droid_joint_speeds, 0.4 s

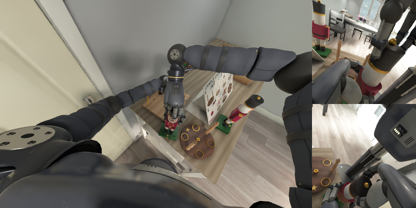R joints 98 7 -101 89 132 -96 -116, 373 10 293, 0 0 -100, -97 -24 0, 45, tips 15 17 124, 24 77 125, 6 77 125, -10 40 59, -21 40 53. L joints 47 16 -57 71 109 -98 -25, 377 8 178, -83 3 -56, 4 100 0, 59, tips 16 -9 124, 24 -83 125, 6 -83 125, -10 -43 56, -22 -42 51. Torso joints 797. Base. Head 17 56. Camera 118 22 696, 53 16 -83, 29 -96 0

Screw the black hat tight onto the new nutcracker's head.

[0.01, 0.24, -0.02, 0.14, 0.12, 0.45, 0.64, 0.68, 0.000, 0.000, 0.000, 0.000, 0.000, 0.000, 0.000, 0.000, 0.000, 0.000, 0.002, -0.004, -0.001, 0.002, -0.002, 0.00, 0.01, 0.00, 0.00, 0.00, 0.00, 0.00, 0.54, 0.000, 0.000, 0.000, 0.000, 0.000, 0.000, 0.000, 0.000, 0.000, 0.000, 0.000, 0.000, 0.000, 0.000, 0.000, 0.000, 0.000, 0.000, 0.000, 0.00, 0.00]
